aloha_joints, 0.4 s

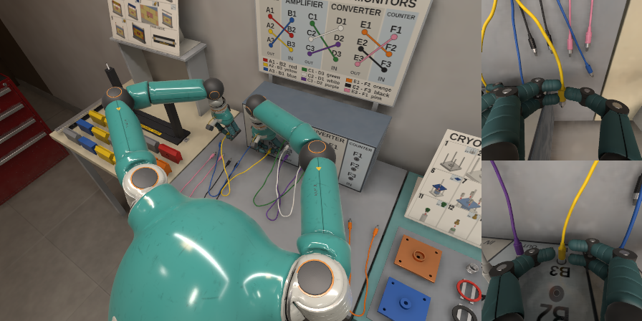R joints 122 6 -80 50 86 -90 -26, 545 144 57, 12 -10 -99, -8 99 -11, 17, tips 0 -17 130, 12 17 131, -12 16 131. L joints 113 89 -84 110 96 -76 -49, 513 307 98, 12 -2 -99, 10 100 -1, 3, tips 0 12 129, 12 -9 130, -12 -9 131. Torso joints 376. Base. Camera -114 -258 868, 52 43 -74, 55 -83 -10
[1.967, 1.554, -1.462, 1.924, 1.681, -1.331, -0.855, 0.03, 0.000, 0.012, 0.129, 0.012, -0.009, 0.130, -0.012, -0.009, 0.131, 2.135, 0.113, -1.388, 0.865, 1.497, -1.568, -0.456, 0.13, 0.000, -0.017, 0.130, 0.012, 0.017, 0.131, -0.012, 0.016, 0.131, 0.376, 0.000, 0.000, 0.000]

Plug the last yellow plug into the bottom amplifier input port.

[1.968, 1.535, -1.459, 1.921, 1.677, -1.334, -0.839, 0.00, 0.000, -0.001, 0.120, 0.012, 0.001, 0.125, -0.012, 0.002, 0.124, 2.220, 0.183, -1.310, 0.948, 1.536, -1.674, -0.418, 0.15, 0.000, -0.018, 0.130, 0.012, 0.018, 0.131, -0.012, 0.016, 0.130, 0.376, 0.000, 0.000, 0.000]
